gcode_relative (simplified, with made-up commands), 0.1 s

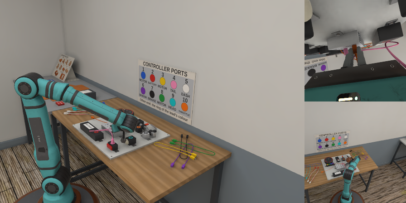R 397 -154 68, 24 82 -51, -96 28 0, 12. Base. Camera -463 -1189 725, 72 61 -33, 66 -75 3

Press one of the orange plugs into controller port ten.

G91 G1 X0.0 Y0.0 Z0.0 A0.0 B0.0 C0.0 S0.0
